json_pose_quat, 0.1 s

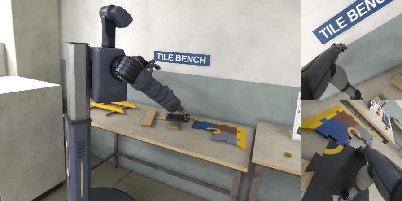R 568 3 61, 5 1 -100, 61 -79 2, 96, tips 16 -29 114, 21 118 117, 4 121 117, -12 125 109, -28 111 97. L 555 322 322, 49 10 -87, -75 -45 -48, 96, tips 15 36 107, 21 -130 107, 4 -130 109, -12 -131 104, -31 -125 83. Base. Camera -328 -1078 530, 51 83 -24, 86 -51 6
{"right": {"position": [0.568, 0.003, 0.061], "rotation": [0.001, 0.947, 0.320, 0.024], "gripper": 0.096, "thumb": [0.016, -0.029, 0.114], "index": [0.021, 0.118, 0.117], "middle": [0.004, 0.121, 0.117], "ring": [-0.012, 0.125, 0.109], "little": [-0.028, 0.111, 0.097]}, "left": {"position": [0.555, 0.322, 0.322], "rotation": [0.173, -0.831, 0.493, -0.194], "gripper": 0.096, "thumb": [0.015, 0.036, 0.107], "index": [0.021, -0.130, 0.107], "middle": [0.004, -0.130, 0.109], "ring": [-0.012, -0.131, 0.104], "little": [-0.031, -0.125, 0.083]}, "base": [0.000, 0.000, 0.000]}

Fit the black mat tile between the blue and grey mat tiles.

{"right": {"position": [0.601, -0.027, 0.070], "rotation": [0.006, 0.954, 0.300, 0.026], "thumb": [0.013, -0.010, 0.121], "index": [0.021, 0.096, 0.124], "middle": [0.005, 0.106, 0.121], "ring": [-0.011, 0.121, 0.111]}, "base": [0.000, 0.000, -0.001]}
